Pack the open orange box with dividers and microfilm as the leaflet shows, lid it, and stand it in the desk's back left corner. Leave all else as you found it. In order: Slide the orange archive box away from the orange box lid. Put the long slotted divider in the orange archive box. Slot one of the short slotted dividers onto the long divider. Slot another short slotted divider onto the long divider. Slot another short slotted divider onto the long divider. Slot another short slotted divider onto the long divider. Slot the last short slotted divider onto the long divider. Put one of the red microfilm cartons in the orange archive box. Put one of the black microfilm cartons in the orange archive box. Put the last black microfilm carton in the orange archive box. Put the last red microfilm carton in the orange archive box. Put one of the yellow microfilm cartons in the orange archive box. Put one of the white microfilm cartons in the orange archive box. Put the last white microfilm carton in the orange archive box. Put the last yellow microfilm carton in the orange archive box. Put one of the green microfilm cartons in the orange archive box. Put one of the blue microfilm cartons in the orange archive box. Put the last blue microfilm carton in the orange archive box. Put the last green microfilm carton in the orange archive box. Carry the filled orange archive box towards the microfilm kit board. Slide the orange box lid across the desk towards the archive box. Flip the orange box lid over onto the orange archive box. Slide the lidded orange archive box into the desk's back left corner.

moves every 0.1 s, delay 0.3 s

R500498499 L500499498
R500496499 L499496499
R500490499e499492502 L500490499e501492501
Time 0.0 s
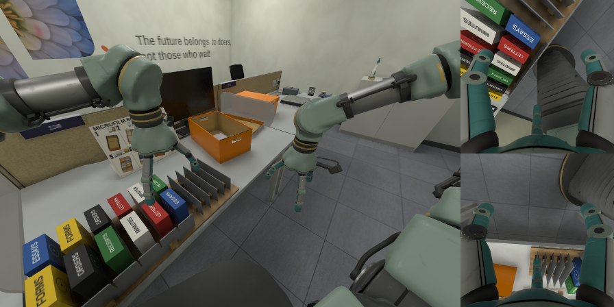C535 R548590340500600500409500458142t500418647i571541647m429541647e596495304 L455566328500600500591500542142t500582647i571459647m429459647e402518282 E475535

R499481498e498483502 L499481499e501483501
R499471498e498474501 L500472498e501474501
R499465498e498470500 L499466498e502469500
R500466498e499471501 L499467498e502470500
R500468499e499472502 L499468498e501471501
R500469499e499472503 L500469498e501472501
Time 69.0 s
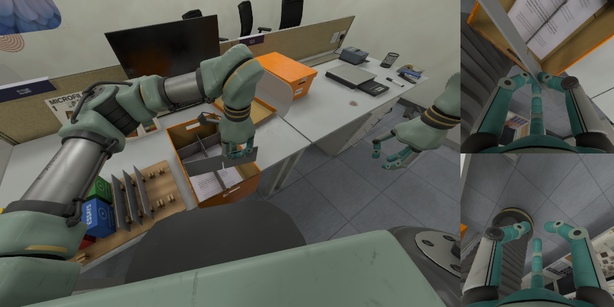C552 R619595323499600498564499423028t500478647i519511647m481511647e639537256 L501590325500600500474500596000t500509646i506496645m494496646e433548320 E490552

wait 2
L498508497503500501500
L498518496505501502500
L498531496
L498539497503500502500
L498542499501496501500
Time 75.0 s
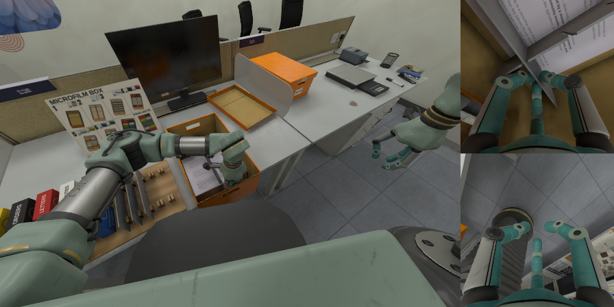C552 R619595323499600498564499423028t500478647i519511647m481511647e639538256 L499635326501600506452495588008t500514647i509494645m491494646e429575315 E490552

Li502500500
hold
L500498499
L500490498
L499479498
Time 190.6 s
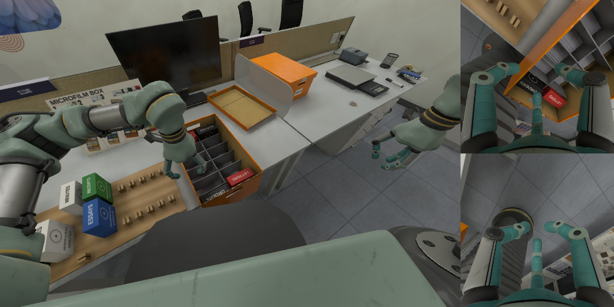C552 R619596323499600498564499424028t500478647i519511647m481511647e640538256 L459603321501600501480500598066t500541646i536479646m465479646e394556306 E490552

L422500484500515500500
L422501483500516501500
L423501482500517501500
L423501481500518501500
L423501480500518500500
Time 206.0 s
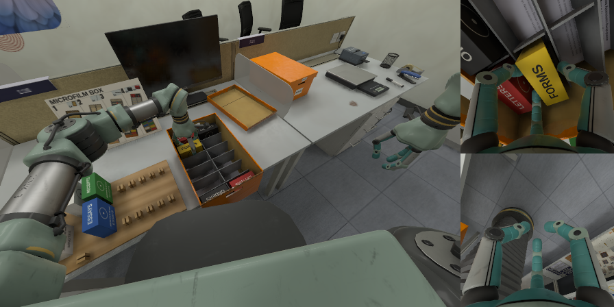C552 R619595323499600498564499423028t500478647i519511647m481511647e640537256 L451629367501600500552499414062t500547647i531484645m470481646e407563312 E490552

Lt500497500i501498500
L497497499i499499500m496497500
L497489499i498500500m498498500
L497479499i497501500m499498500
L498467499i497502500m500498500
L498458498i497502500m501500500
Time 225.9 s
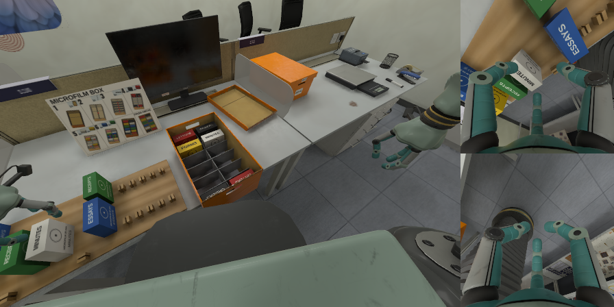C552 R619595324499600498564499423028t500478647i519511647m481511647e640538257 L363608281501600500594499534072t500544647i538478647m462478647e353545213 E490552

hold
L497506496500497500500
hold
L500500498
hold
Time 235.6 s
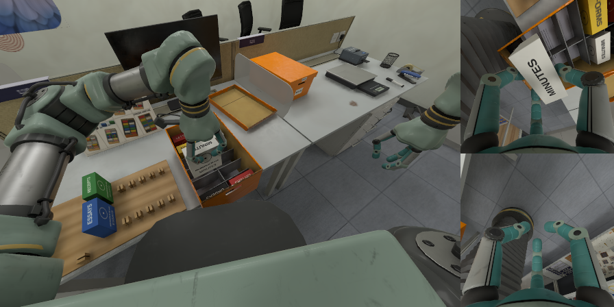C552 R619595323499600498564499423028t500478647i519511647m481511647e640538256 L479584322500600501449498586044t500539647i521486644m480485644e412546315 E490552

L498509496501499501500
L498521495e497510499
L498539494501499501500i500509499m503513497e495521498
L498552496e497532497
L498558497
L499559498
L500554498
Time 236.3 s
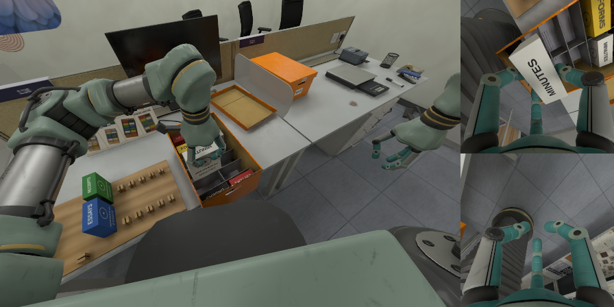C552 R619596323499600498564499423028t500478647i519511647m481511647e639538256 L478590322499600502448497585044t500539647i521486644m480485645e411549315 E490552

L500551497
L500546497
L499542497
L499535498
L499530499
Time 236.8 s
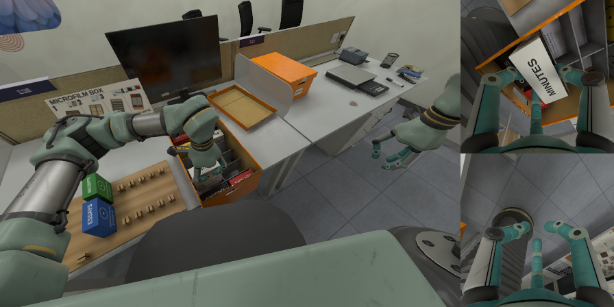C552 R619595323499600498564499423028t500478647i519511647m481511647e640538256 L478612321498600502448497585044t500539647i521486644m480485645e410563313 E490552

L499524499e500510497
L499519499e501504499
L499511499e501501500
Li500510498
hold
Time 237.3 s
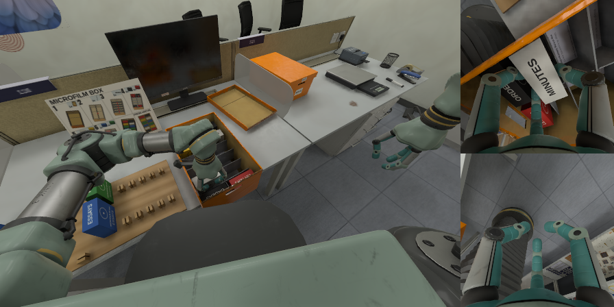C552 R619595323499600498564499423028t500478647i519511647m481511647e640538256 L478626321498600502448497585044t500539647i521486644m480485645e410573310 E490552

hold
hold
Lt500491498i499504499m502505499
L500499499t500499500i499500500m500500501
Lt500501500i501499500m499499500
Lt500502500i503499500m497499500
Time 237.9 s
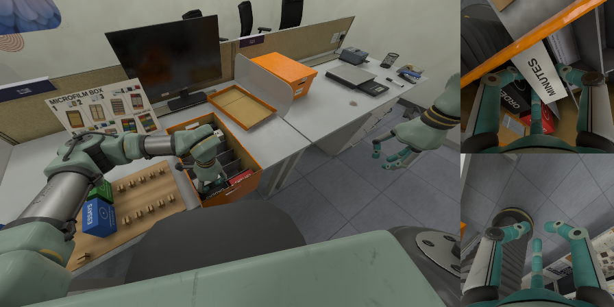C552 R619595323499600498564499423028t500478647i519511647m481511647e640538256 L478629321498600502448497585044t500540647i521486644m480486645e409573310 E490552

Lt500503500i504499500m496499500
Lt500507500i513494501m487495501
Lt500507499i514494501m485494501
Lt500503500i512495502m487495501
L499499498t500497499i510495501m490497500
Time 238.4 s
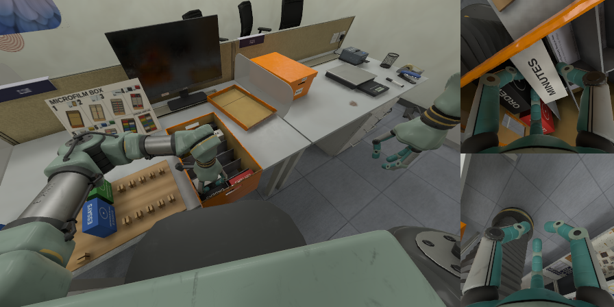C552 R619595323499600498564499423028t500478647i519511647m481511647e640538256 L478629321499600502448497585050t500543647i523484645m478483645e409573310 E490552

Lt500495500i508495501m492498501
Li507494501
Lt500498500i506494501
L499494497i506494501
L499485497i505494500
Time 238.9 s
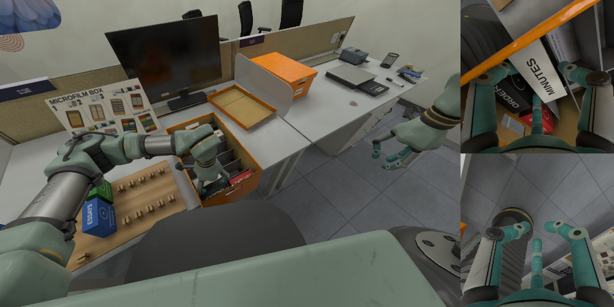C552 R619595323499600498564499423028t500478647i519511647m481511647e640538256 L478629321499600502448497585071t500546647i536481646m462478646e409573310 E490552

L499473497i505494500m499500500
L500462497500500500500i503494500m502501500
L499452498499500499500
L496441499i500500499m503501500
L485441499498503499500i497503500
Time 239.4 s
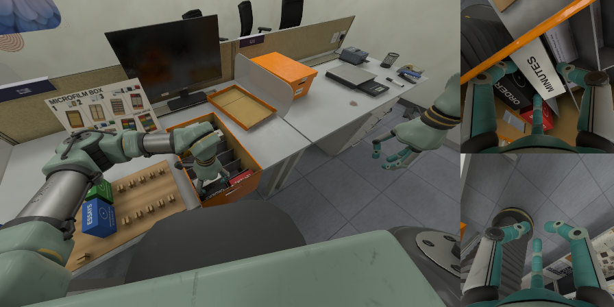C553 R619595323499600498564499423028t500478647i519511647m481511647e639538256 L478626321498600502448497585075t500544647i540476647m460477647e409571311 E490552

L466451497498508499500i496504500
L446467495498513499500
L432482493499516499500i498502500
L425491492500517500500
L423496492500517500500
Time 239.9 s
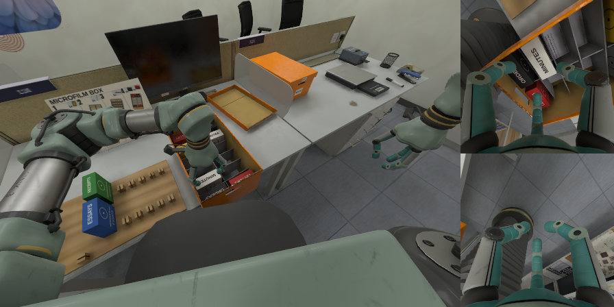C552 R619595323499600498564499423028t500478647i519511647m481511647e639538256 L475607321499600501450499587073t500544647i539476647m462478647e406557312 E490552

L422498491500518500500
L422499490500518500500
L423499488500517501500
L423500485500517501500
L424500481500516501500
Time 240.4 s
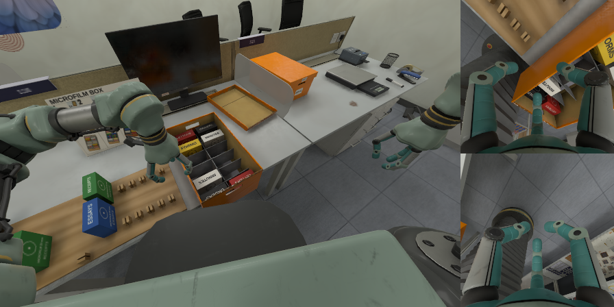C552 R619595324499600498564499423028t500478647i519511647m481511647e640538257 L448602319500600500470500595071t500544647i538478647m462478647e382551297 E490552

L424500478500516500500
L425501475500516500500
L427501472500517500500
L428502469500519500500
L429501467500520501500
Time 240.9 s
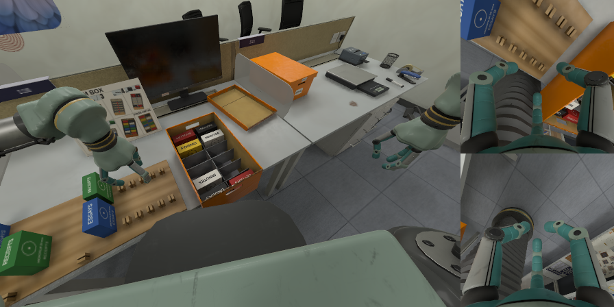C552 R619595324499600498564499423028t500478647i519511647m481511647e640538257 L419603314500600500492500600071t500544647i538478647m462478647e362547272 E490552

L430501464500520501500
L431501463500520501500
L432502461500520500500
L432502460500520500500
L433502458500519500500
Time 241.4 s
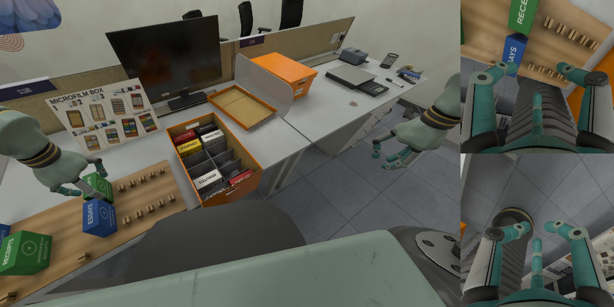C552 R619595324499600498564499423028t500478647i519511647m481511647e640538257 L392603303500600501516499599071t500544647i538478647m462478647e352546244 E490552

L434502457500519501500
L435502456500519501500
L436503455500519501500
L436503455499518501500
L436503455499518501500e508500464
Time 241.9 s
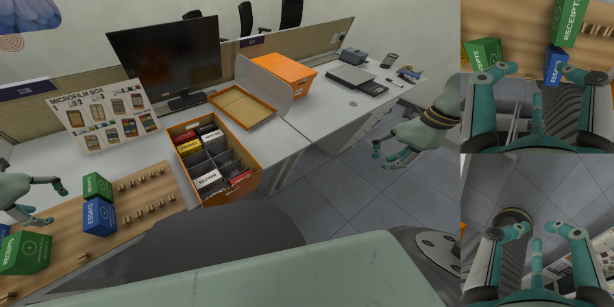C552 R619595324499600498564499423028t500478647i519511647m481511647e640538257 L366604288501600501540499592071t500544647i538478647m462478647e352547219 E490552

L436502455500518501500e508499470
L436502455500518500500e508500475
L437502455500518500500e506498481
L436502455500518500500e506497487
L438504456500518501500e503497493
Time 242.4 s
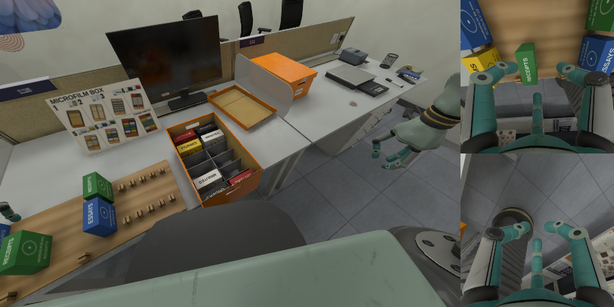C552 R619595324499600498564499423028t500478647i519511647m481511647e640538257 L341606272500600500561500579071t500544647i538478647m462478647e355547203 E490552

L442508458500519501500e501498497
L452513465500517501500
L465519474500515501500
L480519485500510501500
L490513492
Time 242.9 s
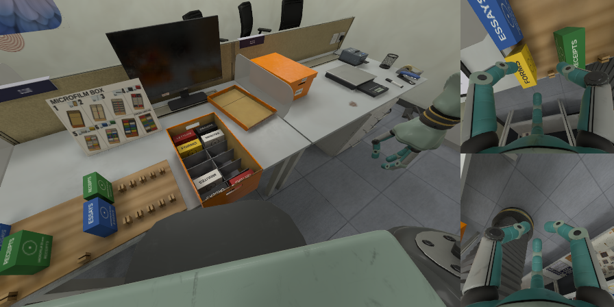C552 R619595324499600498564499423028t500478647i519511647m481511647e640538258 L317608256501600501578499563071t500544647i538478647m462478647e357546198 E490552

hold
hold
hold
L501499499
hold
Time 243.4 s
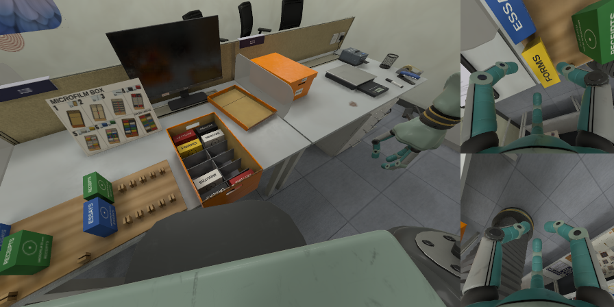C552 R619595324499600498564499423028t500478647i519511647m481511647e640538258 L308614249500600501585499552071t500544647i538478647m462478647e357547199 E490552

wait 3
L502499500
hold
L502499500
hold
hold
L501509499
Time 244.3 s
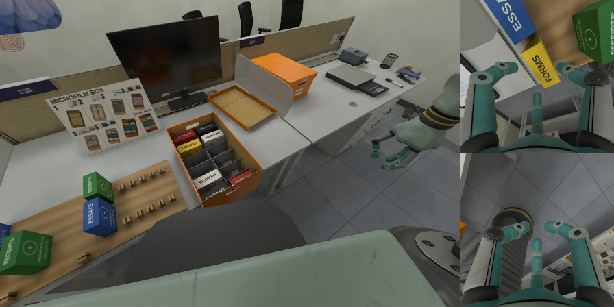C552 R619595324499600498564499423028t500478647i519511647m481511647e640538258 L308614249500600501586500552071t500544647i538478647m462478647e357547199 E490552

L500519498
L500526498499500500500
L500528499
L501528499
L501526499
L501518499
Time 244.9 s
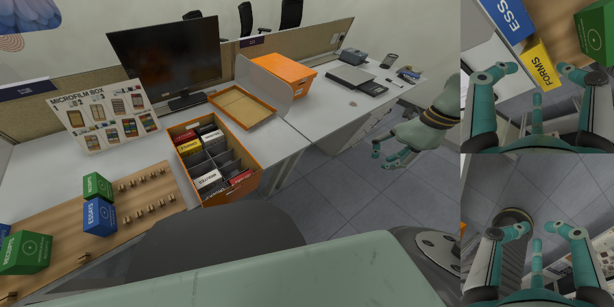C552 R619595324499600498564499423028t500478647i519511647m481511647e640538258 L308618249500600500585500552071t500544647i538478647m462478647e356547199 E490552

hold
hold
hold
hold
Lt500496500i496502500m504502500
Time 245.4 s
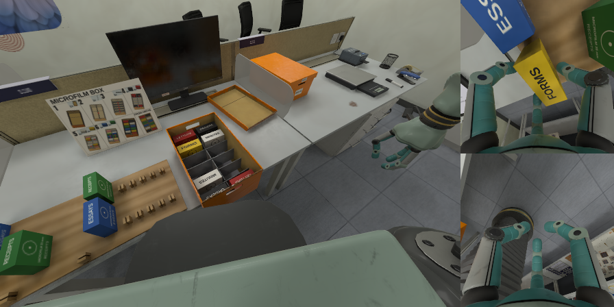C552 R619595324499600498564499423028t500478647i519511647m481511647e640538258 L308628249500600500586500552071t500544647i538478647m462478647e356549201 E490552

Lt500495500i496503500m505502500
Lt500495500i496503500m505502500
Lt500495500i495503500m505503500
Lt500495500i495503500m505503500
Lt500499500i499500500m505503500
Lt500501500m505504500
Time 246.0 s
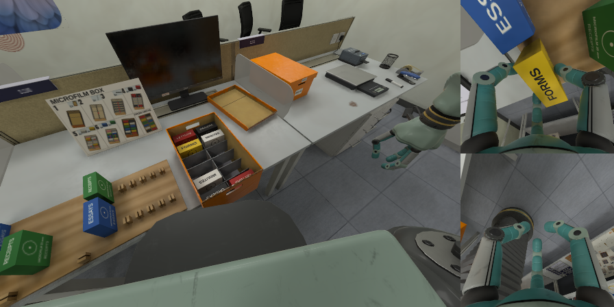C552 R619595324499600498564499423028t500478647i519511647m481511647e640538258 L308628249500600500586500552063t500539647i534480647m466480647e356549201 E490552

Lm505504499
Lm505505499
Lt500497499i497503499m503503499
Lt500491498i490506497m509506497
Lt500485496i484510495m514510494
Lt500484496i485510495m516511493
Lt500483496i489510496
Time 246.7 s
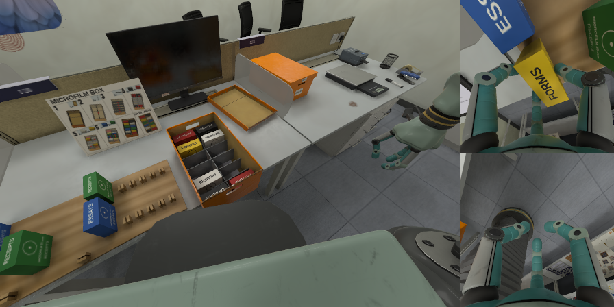C552 R619595324499600498564499423028t500478647i519511647m481511647e640538258 L308628249500600500586500552058t500540647i532481647m472483647e356549201 E490552

Lt500483495i494509497m509512495
Lt500484496m506512496
Li495510498m506513497
hold
Li496511497m505514496
L500497499
L500489499
L500479499i497510497m504514496e502500496
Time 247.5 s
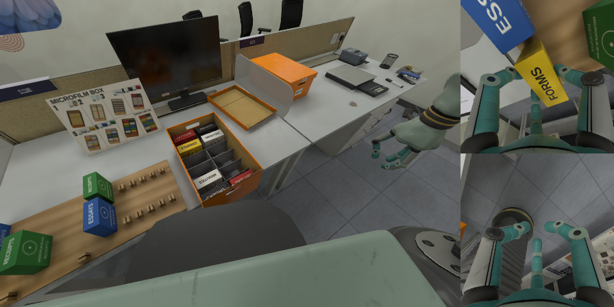C552 R619595324499600498564499423028t500478647i519511647m481511647e640538258 L308628249500600500586500552045t500538647i523484645m479484645e356549201 E490552

L501465499e502498492
L501453499i491507496m511509495e502497492
L501440499
L502431500
L507427504500499500500
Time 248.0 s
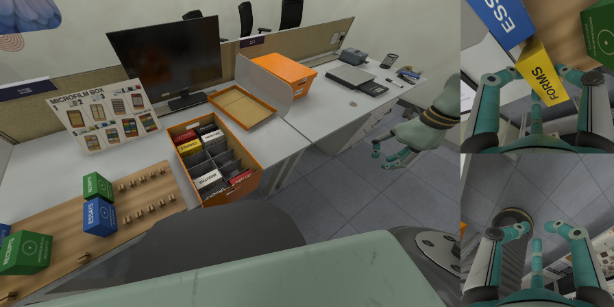C552 R619595324499600498564499423028t500478647i519511647m481511647e640538258 L308624249500600500586500552045t500539647i522485645m479485645e356548200 E490552

L516429510500497499500
L532445520500492499500i494508497m507511495
L548464530500488499500e499499502
L559480538500485500500
L564488542500483500500
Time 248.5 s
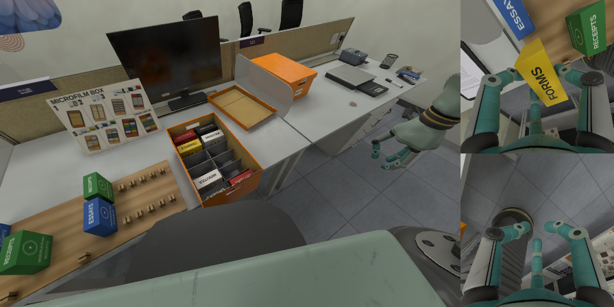C552 R619595324499600498564499423028t500478647i519511647m481511647e640538258 L310599250500600500585500552043t500538647i520484644m482484645e357544198 E490552

L566492543500483500500
L567494543501483500500i495509497m506512496
L567494542501483499500
L567494542501483499500
L567494542501483499500
